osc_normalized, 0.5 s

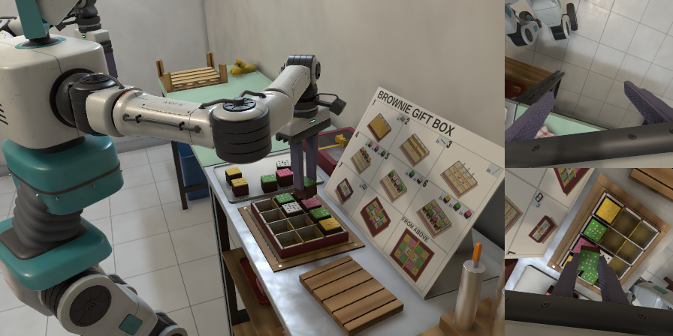R 401 -439 106, 1 0 -100, -100 6 -1, 32. L 330 291 237, 0 0 -100, 0 100 0, 128. Base. Camera -307 -999 620, 62 64 -47, 69 -72 -8

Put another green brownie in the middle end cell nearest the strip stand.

[-0.357, -0.316, -0.066, -0.002, 0.001, -0.550, 0.50, 0.000, 0.000, 0.000, 0.000, 0.000, 0.000, -1.00, 0.000, 0.000, 0.000]
